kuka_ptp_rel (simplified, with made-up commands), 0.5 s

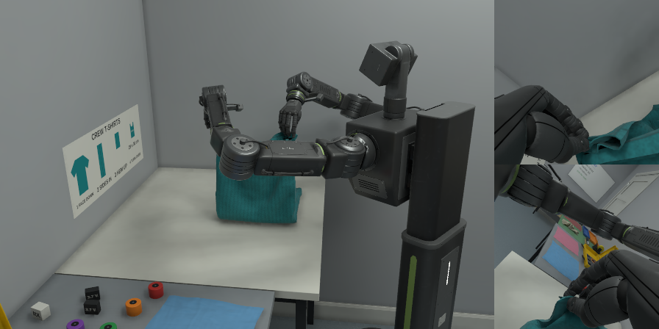R joints 89 16 -65 99 121 -69 -32, 355 113 322, -13 25 -96, -44 85 28, 0, tips 12 41 101, 19 49 106, 3 45 104, -11 41 102, -23 42 92. L joints 106 69 -83 100 104 -56 -5, 554 266 334, 23 -18 -96, -76 58 -29, 0, tips 12 -36 104, 17 -45 105, 4 -45 106, -11 -39 102, -23 -40 92. Torso joints 653. Base. Camera -673 1262 775, 69 -63 -34, -68 -73 -3

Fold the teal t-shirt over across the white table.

R: PTP_REL {A1 -5.70, A2 7.24, A3 -2.04, A4 1.36, A5 -1.90, A6 -1.33, A7 -6.40}
L: PTP_REL {A1 -3.20, A2 -7.94, A3 -6.13, A4 -2.55, A5 -6.45, A6 6.98, A7 4.62}
